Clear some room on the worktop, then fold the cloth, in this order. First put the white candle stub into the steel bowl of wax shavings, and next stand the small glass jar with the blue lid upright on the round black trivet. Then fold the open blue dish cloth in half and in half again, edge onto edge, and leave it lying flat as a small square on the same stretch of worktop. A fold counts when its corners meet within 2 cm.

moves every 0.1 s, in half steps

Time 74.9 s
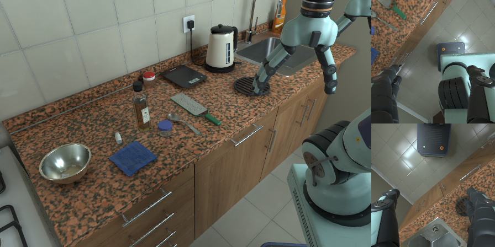C539 R643590467500600500400500507152t500408677i515590678m485590678e694518394 L566583389500600500600500493152t500592677i515409678m485409678e575519301

hold
L486504501500498500500t500496500i500504500m500504500
L463512504500496500500t500493500i500508500m500508500
L441522508500494500500t500490500i500510500m500510500
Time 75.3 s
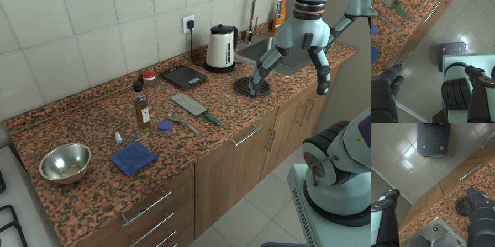C539 R643590467500600500400500507152t500408677i515590678m485590678e694518394 L561584390500600500600500495148t500586677i515416678m485416678e575519302

L428526509500494500500t500490500i500510500m500510500
L424526509501492502500t500491500i500510500m500510500
L422526509501492502500t500493500i500510500m500510500
L422526509499492503500t500494500i500510500m500510500
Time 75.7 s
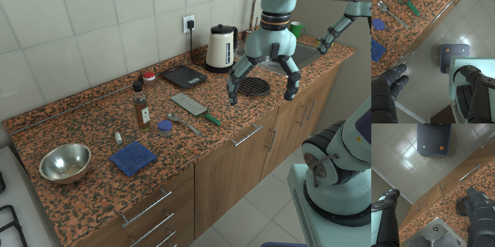C539 R643590466500600500400500507152t500408677i515590678m485590678e694518394 L545590392500600500600500500123t500575677i515429678m485429678e573516307

L421526512499492503500t500494500i500511500m500511500
L423526511501492502500t500493500i500511500m500511500
L422526509501494502500t500493500i500511500m500511500
L422526509501494502500t500492500i500511500m500511500
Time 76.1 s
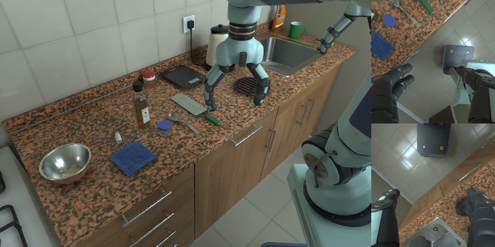C539 R643590466500600500400500507152t500408677i515590678m485590678e694518394 L528596394500600500600500505102t500567677i515442678m485442678e569513315

L423526511501492502500t500492500i500511500m500511500
L423526511501492502500t500491500i500511500m500511500
L424526509501492504500t500491500i500511500m500511500
L422526509501492504500t500491500i500512500m500512500
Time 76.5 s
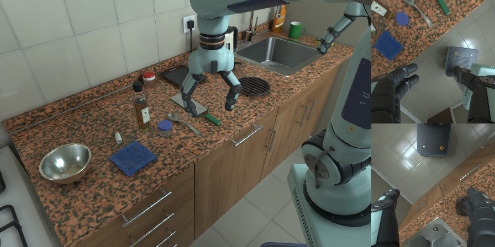C539 R643590467500600500400500507152t500408677i515590678m485590678e694517394 L511602396500600500599500511077t500556677i515456678m485456678e563511325

L423526511499492503500t500491500i500512500m500512500
L423526511499492503500t500491500i500512500m500512500
L423526511501492502500t500490500i500505500m500505500
L424526509501492502500t500489500i500505500m500505500
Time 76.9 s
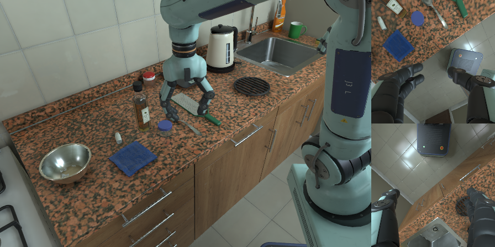C539 R643590467500600500400500507152t500408677i515590678m485590678e694518394 L495607398500600499599500517054t500544677i515467678m485467678e555510337

L424526509501492502500t500489500
L422526509501494502500t500497500i500501500m500501500
L422526509501494502500t500492498i500507498m500507498
L423526511501492502500t500497500i500500499m500500499
